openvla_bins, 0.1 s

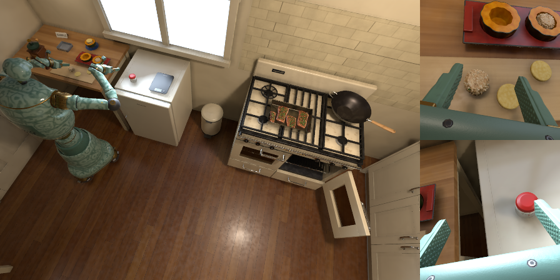R -802 -589 1813, 17 -37 91, 96 25 -8, 110. L -1254 -663 1921, 33 -29 90, 88 44 -18, 69. Base. Camera 2474, 4 -44 -90

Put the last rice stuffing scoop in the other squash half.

128 128 128 128 128 128 255 126 129 128 128 128 127 159 128 128 128
